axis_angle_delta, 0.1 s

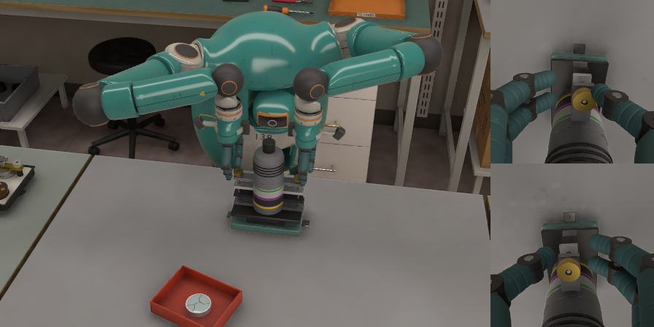R 339 -184 147, 0 0 -100, -89 45 0, 31, tips 0 -25 146, 12 23 147, -12 23 146. L 410 -26 148, -1 -1 -100, 90 -44 0, 32, tips 0 26 146, 12 -23 147, -12 -23 146. Base. Camera 1516 -469 1051, -78 21 -59, 27 96 -2

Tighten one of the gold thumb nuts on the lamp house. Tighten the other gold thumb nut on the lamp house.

right position: 2.4 0.2 0.0; rotation: -0.13 0.81 -0.57 0.2; gripper: 2.8; thumb: 0.0 0.2 -0.1; index: 0.0 0.0 0.0; middle: 0.0 -0.1 0.0
left position: 0.5 -1.5 -0.1; rotation: 0.17 0.41 0.89 1.1; gripper: 2.9; thumb: 0.0 -0.2 -0.1; index: 0.0 0.0 0.0; middle: 0.0 0.0 0.0
base: 0.0 0.0 0.0
